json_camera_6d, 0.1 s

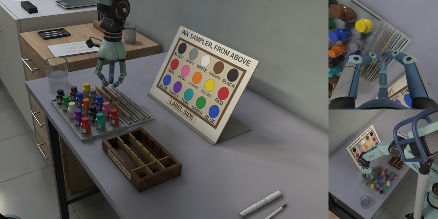R -182 -94 1191, -11 88 46, 82 -18 55, 17, tips 0 -17 147, 14 8 147, -14 8 147. Base. Camera 1343, 4 -86 -51
{"arm": {"position": [-0.182, -0.094, 1.191], "rotation": [-0.568, -0.436, 0.698, 0.815, -0.181, 0.551], "gripper": 0.017, "thumb": [0.000, -0.017, 0.147], "index": [0.014, 0.008, 0.147], "middle": [-0.014, 0.008, 0.147]}, "base": [0.000, 0.000, 0.000]}

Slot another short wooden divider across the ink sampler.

{"arm": {"position": [-0.184, -0.087, 1.195], "rotation": [-0.569, -0.436, 0.698, 0.815, -0.181, 0.551], "gripper": 0.018, "thumb": [0.000, -0.017, 0.147], "index": [0.014, 0.008, 0.146], "middle": [-0.015, 0.008, 0.146]}, "base": [0.000, 0.000, 0.000]}
